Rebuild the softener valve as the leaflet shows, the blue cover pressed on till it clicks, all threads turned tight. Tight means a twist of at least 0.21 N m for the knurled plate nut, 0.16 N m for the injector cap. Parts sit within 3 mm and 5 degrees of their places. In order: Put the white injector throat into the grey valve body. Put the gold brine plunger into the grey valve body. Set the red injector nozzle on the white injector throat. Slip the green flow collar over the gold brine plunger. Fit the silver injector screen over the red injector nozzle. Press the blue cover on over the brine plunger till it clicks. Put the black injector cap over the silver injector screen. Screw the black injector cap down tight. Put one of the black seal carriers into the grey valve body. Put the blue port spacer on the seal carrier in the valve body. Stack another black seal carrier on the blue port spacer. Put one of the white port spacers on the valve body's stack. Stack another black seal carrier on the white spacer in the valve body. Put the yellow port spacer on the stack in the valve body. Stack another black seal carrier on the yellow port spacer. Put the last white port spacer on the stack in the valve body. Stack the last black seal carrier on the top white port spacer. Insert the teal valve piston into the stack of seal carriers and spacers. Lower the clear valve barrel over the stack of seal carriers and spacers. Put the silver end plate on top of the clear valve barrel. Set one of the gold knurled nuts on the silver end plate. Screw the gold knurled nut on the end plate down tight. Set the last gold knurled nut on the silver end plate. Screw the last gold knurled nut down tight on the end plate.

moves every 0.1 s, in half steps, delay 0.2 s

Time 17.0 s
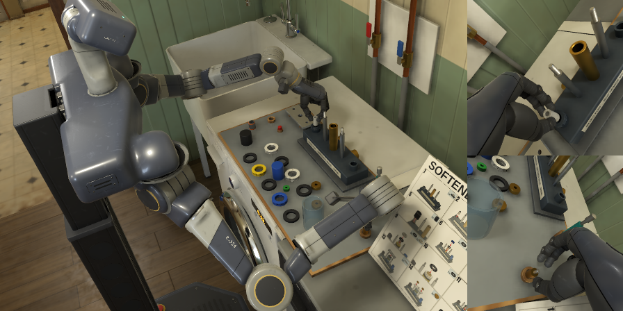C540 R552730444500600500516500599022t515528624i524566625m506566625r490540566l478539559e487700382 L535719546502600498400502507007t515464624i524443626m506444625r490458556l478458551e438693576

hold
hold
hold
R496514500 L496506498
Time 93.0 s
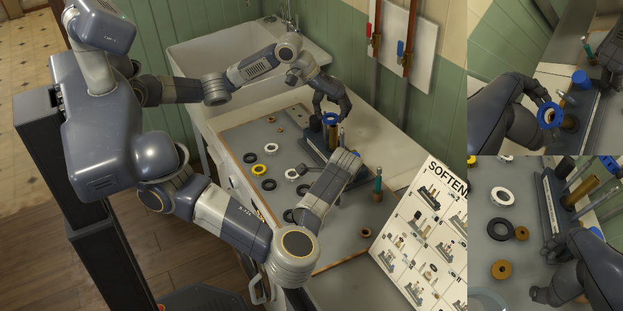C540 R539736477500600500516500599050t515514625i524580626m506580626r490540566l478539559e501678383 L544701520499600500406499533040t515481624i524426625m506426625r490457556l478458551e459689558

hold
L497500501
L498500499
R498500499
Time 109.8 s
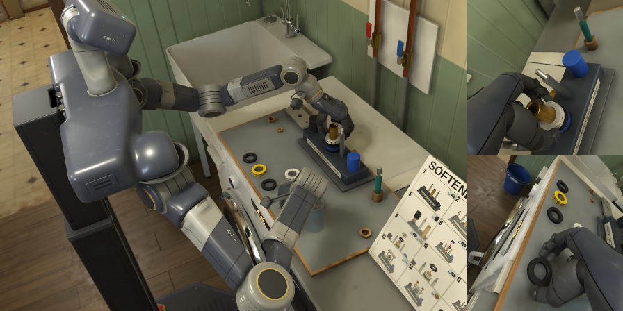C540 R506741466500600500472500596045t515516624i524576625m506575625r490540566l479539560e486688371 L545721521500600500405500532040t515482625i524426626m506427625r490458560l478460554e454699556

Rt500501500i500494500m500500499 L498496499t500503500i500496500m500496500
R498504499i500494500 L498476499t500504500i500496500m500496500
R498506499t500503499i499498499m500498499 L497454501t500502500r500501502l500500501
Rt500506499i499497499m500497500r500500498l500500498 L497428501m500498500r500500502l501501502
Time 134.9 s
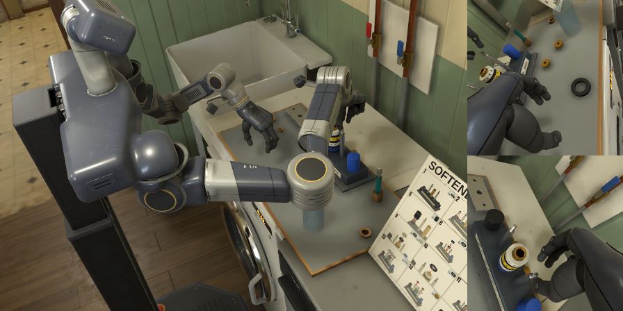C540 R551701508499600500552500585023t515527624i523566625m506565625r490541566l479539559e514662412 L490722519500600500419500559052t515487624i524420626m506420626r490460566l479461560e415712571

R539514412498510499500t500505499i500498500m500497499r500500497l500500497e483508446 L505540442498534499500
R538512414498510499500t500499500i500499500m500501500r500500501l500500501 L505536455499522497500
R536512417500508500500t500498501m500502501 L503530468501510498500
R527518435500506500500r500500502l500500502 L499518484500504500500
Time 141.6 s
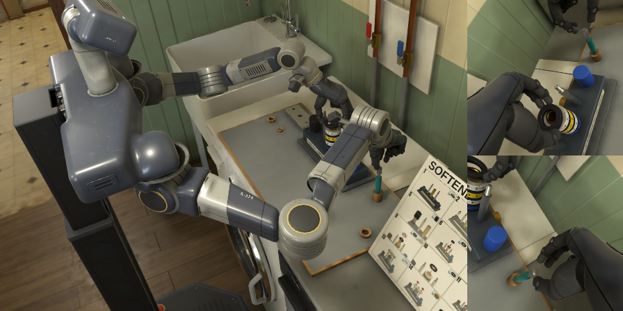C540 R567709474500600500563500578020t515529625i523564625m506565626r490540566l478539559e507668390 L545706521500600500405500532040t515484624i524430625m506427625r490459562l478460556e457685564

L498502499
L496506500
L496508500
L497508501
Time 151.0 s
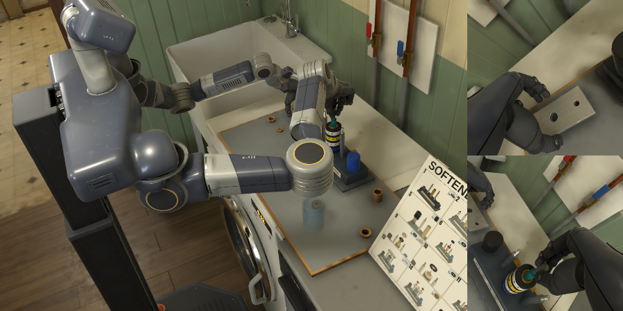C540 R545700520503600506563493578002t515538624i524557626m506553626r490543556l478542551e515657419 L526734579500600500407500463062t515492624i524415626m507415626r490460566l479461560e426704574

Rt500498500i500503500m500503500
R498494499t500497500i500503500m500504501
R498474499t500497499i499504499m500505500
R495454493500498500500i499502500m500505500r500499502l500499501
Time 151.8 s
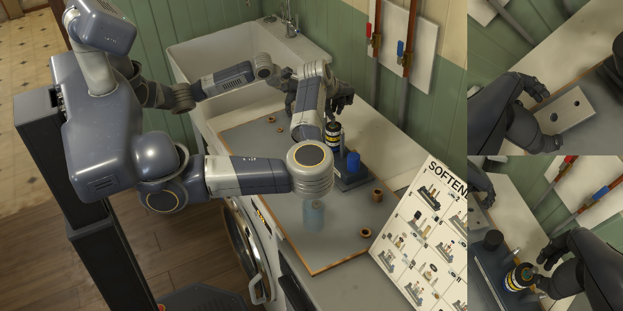C540 R544697518503600506560494580016t515531624i524564626m506561625r490541557l478541552e515657416 L526734579500600500407500463062t515492624i524415626m507415626r490460566l479461560e426704575

R462532404497474501500r500501504l501499504 Le501498503
R463530406497474501500l501499504
R461530406496474503500m501501500
R461532406496474503500r500500502
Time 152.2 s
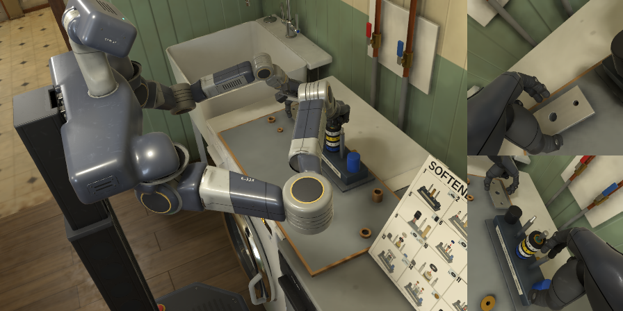C540 R537701498502600504545495589062t515508624i524586625m506585625r490541562l478540557e510661396 L526734579500600500407500463062t515492624i524415626m507415626r490460566l479461560e426704575

R463530406497474501500r500499501
R461532406496474500500
R461532406495474502500e439530439
R463530411496474503500e438526446
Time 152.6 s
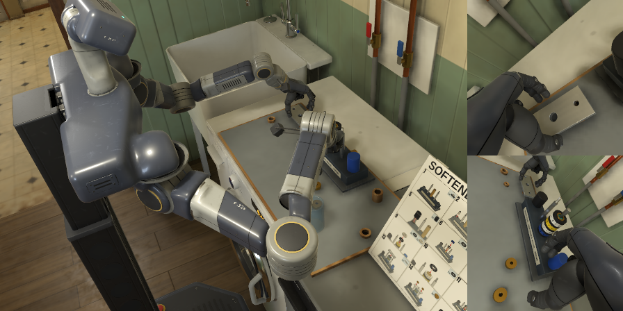C540 R529707478501600503527497596064t515507624i524586625m507586625r490541566l479539559e499669377 L526734579500600500407500463062t515492624i524415626m507415626r490460566l479461560e426703575

R470530431497480501500e447524459
R481530454497486501500e466518478
R490518479
R497506494
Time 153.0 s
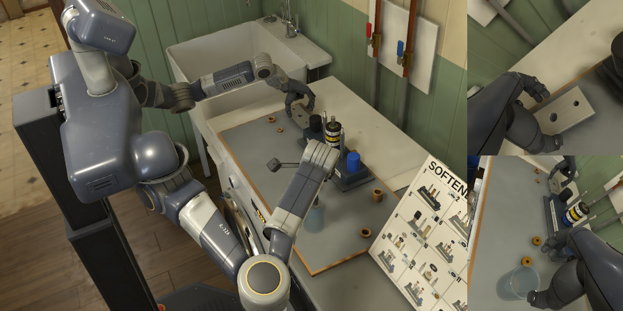C540 R521714459501600501510499599064t515507624i524586625m507586625r490540566l479539559e485676365 L526734579500600500407500463062t515492624i524415626m507415626r490460566l479461560e426703575

hold
hold
hold
hold
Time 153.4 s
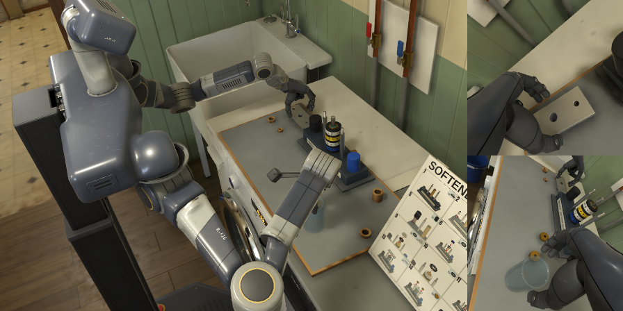C540 R520717456500600500507500600064t515507624i524586625m507586625r490540566l479539559e483677364 L526734579500600500407500463062t515492624i524415626m507415626r490460566l479461560e426703575

hold
R499498502
hold
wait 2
R496516500
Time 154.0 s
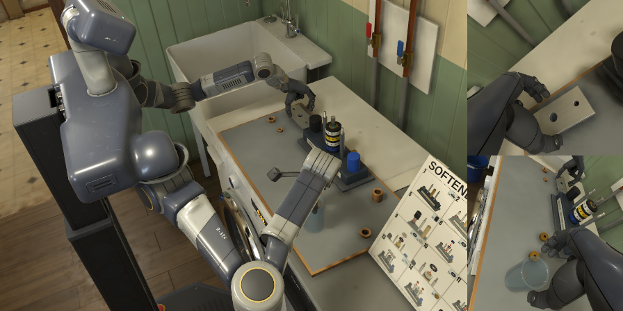C540 R520717456500600500507500600064t515507624i524586625m507586625r490540566l479539559e483677364 L526734579500600500407500463062t515492624i524415626m507415626r490460566l479461560e426703575

R496532500t500504500i500495500m500496500
R496532500t500505500i500494500m500495500
R497524501t500505500i500494500m500495500
R498512499t500504500i500495500m500495500
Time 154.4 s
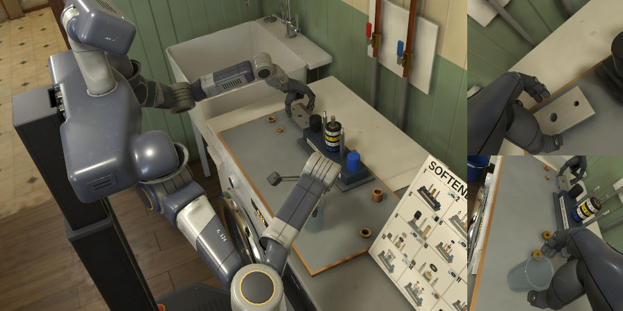C540 R520721457500600500507500600060t515509624i524584625m507584625r490540566l479539559e483679364 L526734579500600500407500463062t515492624i524415626m507415626r490460566l479461560e426703575

R498502499t500504500i500495500m500495500
Rt500499500i500500501m500499500
Rt500505500i500499500m500499499
Rt501510499i500497500m500497499r500500497l500500498
Rt501513499i500495499m500495499
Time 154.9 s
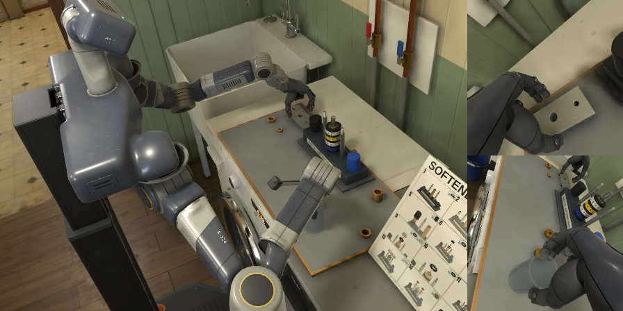C540 R520724457500600500507500600053t515511625i524580626m507580626r490540566l479539559e482681364 L526734579500600500407500463062t515492624i524415626m507415626r490460566l479461560e426703575

Rt501511499i499495499r500500497l501500497
R499496502t500512499i499493499m500493499r500500497
R503478513500504500500r500500497l501501497
R509456527500508500500r500500497
R518442552501516498500r500500497l500500498e552458529
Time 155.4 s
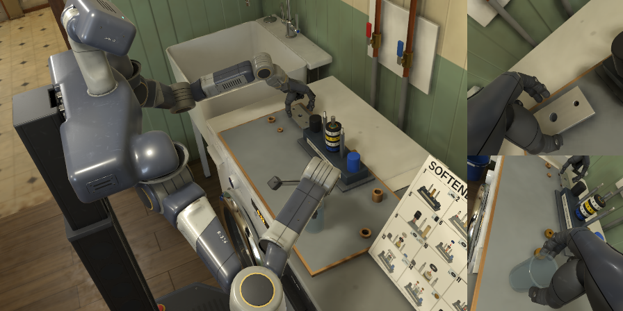C540 R520723457500600500507500600050t515513624i524579625m507580625r490540562l479539556e482681364 L526734579500600500407500463062t515492624i524415626m507415626r490460566l479461560e426703575

R526438572500522500500l500500498e568446546
R529434583500526500500r500501497l500500498
R528434584501526498500
R528434582501526498500
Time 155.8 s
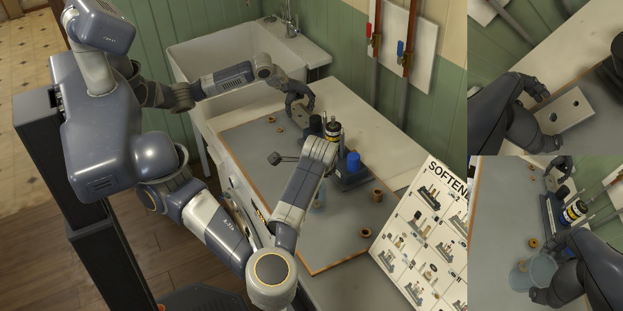C540 R524713467500600500518500598050t515513624i524579625m507579625r491540559l479540554e492673370 L526734579500600500407500463062t515492624i524415626m507415626r490460566l479461560e426703575

R528434580500526500500t501512499r499501499l500501499
R530434581500526500500e546440580 Le503500499
R529434583501526498500e538440583
R529434583501526498500r500502499l500501499e530446585
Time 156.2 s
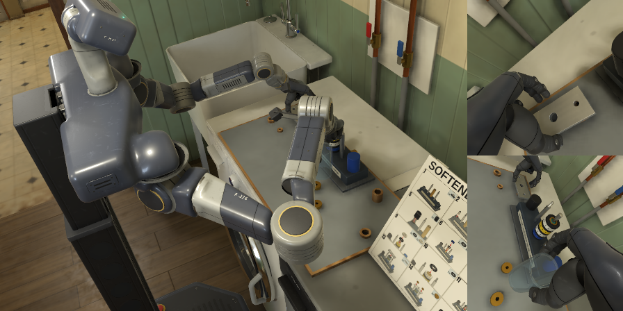C540 R531699485500600500537501593050t515513624i524579625m507579625r490541557l479540552e506661386 L526734579500600500407500463062t515492624i524415626m507415626r490460566l479461560e426703575

R529436580501526498500e522444592
R528436580501526498500
R528438580500526500500
R526456572502524501500
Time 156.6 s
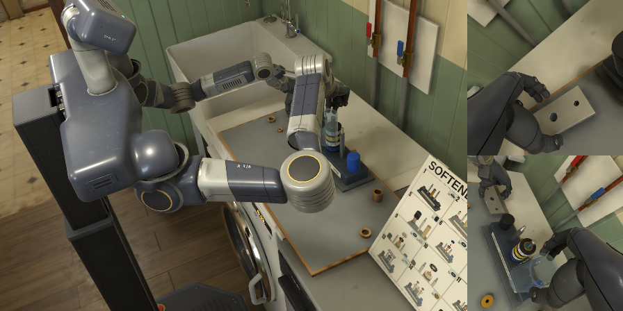C540 R537686501500600500552500585050t515513625i524579625m507579625r490543556l478541551e512648405 L526734579500600500407500463062t515492624i524415626m507415626r490460566l479461560e426703575

R522482558501520498500
R512520533501512498500
R504550509e504520509
R500560496e505524494
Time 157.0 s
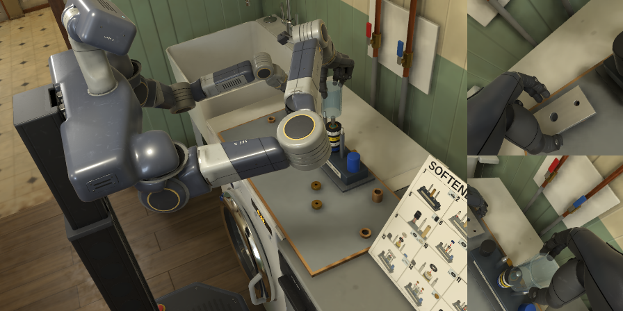C540 R544676519499600500568501573050t515513625i524579625m507579625r490543556l478542551e513641424 L526734579500600500407500463062t515492624i524415626m507415626r490460566l479461560e426703575

R498550495
R497528496
hold
hold
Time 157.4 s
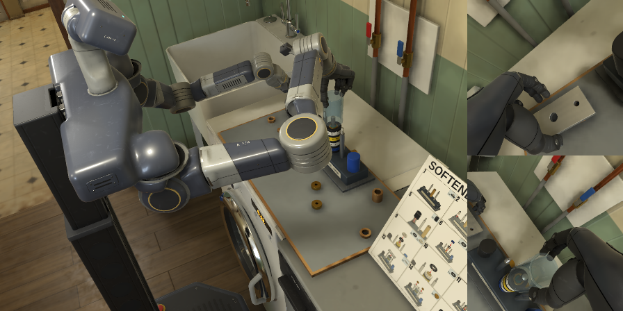C540 R545687521500600500569500572050t515513625i524579625m507579625r490543556l478542551e514646424 L526734579500600500407500463062t515492624i524415626m507415626r490460566l479461560e426703575

R496498498
hold
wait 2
R497498496
hold
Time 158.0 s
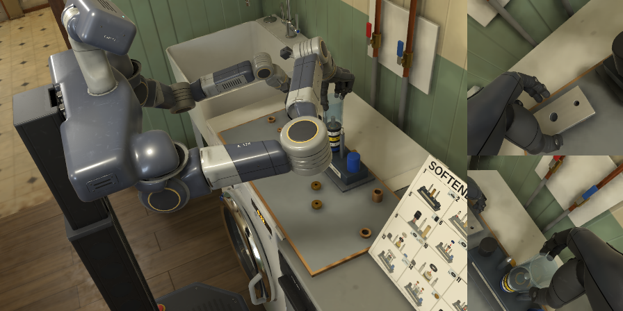C540 R545688521500600500569500572050t515513625i524579625m507579625r490543556l478542551e514646424 L526734579500600500407500463062t515492624i524415626m507415626r490460566l479461560e426703575

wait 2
R500500500499500502500
R500504500500500504500
R498508499
R499512497
R499518497
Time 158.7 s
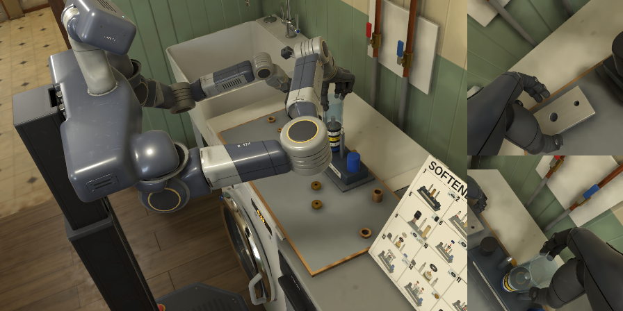C540 R545689521498600500569501572050t515513625i524579625m507579625r490543556l478542551e514647424 L526734579500600500407500463062t515492624i524415626m507415626r490460566l479461560e426703575

R499528497
R498542499
R498556499e503524504
R496562498e502524501
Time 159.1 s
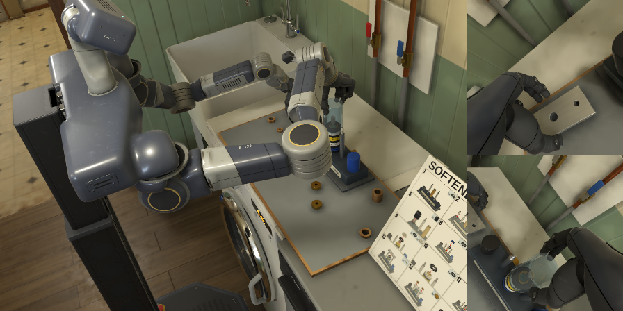C540 R545693521498600500569501572050t515513625i524579625m507579625r490543556l478542551e515650424 L526734579500600500407500463062t515492624i524415626m507415626r490460566l479461560e426703575

R497560496
R499550497
R499538497
R498520499
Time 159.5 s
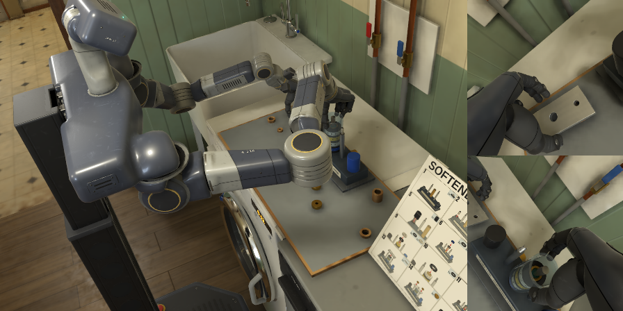C540 R545706521498600500569502572050t515513625i524579625m507579625r490543556l478542551e515655423 L526734579500600500407500463062t515492624i524415626m507415626r490460566l479461560e426704575

hold
hold
R497498496
Rt501509499i499495500m500495499 L498500499
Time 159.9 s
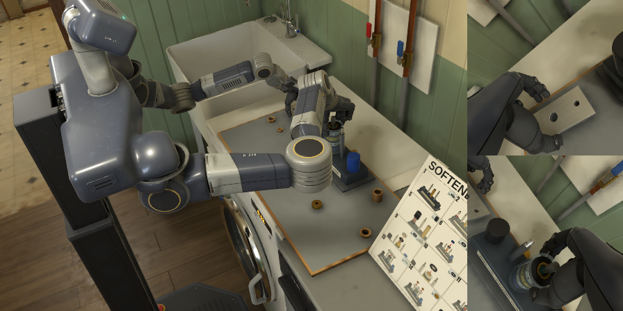C540 R545712521498600500569501572050t515513625i524579625m507579625r490543556l478542551e515658423 L526734579500600500407500463062t515492624i524415626m507415626r490460566l479461560e426704575

Rt500503500i500498500m500498500 L500512500
R498496499t500499500i500501500m500501500 L499524502500502500500t500496500i500502500m500504500
Rt500498500i500502500m500502500 L497526501t500495500i500503500m500505500
R498492499t500497500i500504500m500504500 L498520499t500495500i500504500m500505500
R497476496t500496500i500504500m500504500 L498510499t500496500i500504500m500506500
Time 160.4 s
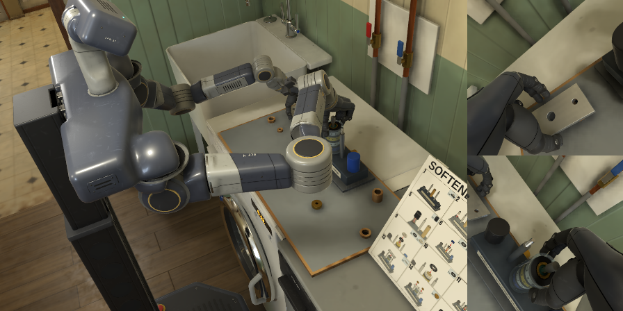C540 R545711521498600500569501572053t515512625i524580625m507580625r490543556l478542551e515658423 L526738579500600500407500464059t515490624i524416626m507417626r490460566l479461560e426705574

R497454496t500505500i500495500m500495500r500497511l501497509 Lt500496500i500504500m500506500
R497428496t500512500i500493500m500491500e499462506 Lt500501500i500505500m500501500
R496416495500498500500m500493500e497458501 Li500506500
R487438482500490500500t500507499i500496500m500496499r500500502l500500502e498472483 Lt500496500i499502500m500503499
